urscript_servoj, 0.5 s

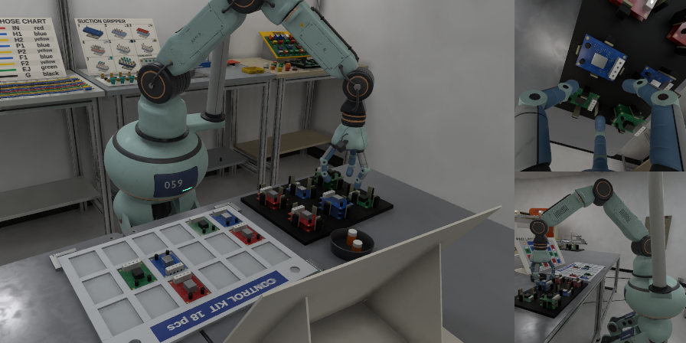R joints -34 32 90 -8 49 -140, 437 303 79, 1 0 -100, -100 3 -1, 74, tips 0 -44 147, 39 23 147, -39 22 147. Torso joints 187. Base. Camera 1119 -484 528, -74 54 -40, 57 82 5
servoj([-0.5889, 0.5614, 1.5626, -0.1434, 0.8616, -2.4357])
rq_move(123)
set_thumb([0.000, -0.044, 0.147])
set_index([0.039, 0.023, 0.147])
set_middle([-0.039, 0.022, 0.147])
set_torso([0.187])
set_base([0.000, 0.000, 0.0000])

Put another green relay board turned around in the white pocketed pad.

servoj([-0.6758, 0.6560, 1.4135, -0.1375, 0.9223, -2.4429])
rq_move(122)
set_thumb([0.000, -0.044, 0.146])
set_index([0.039, 0.022, 0.147])
set_base([0.000, 0.000, -0.0001])
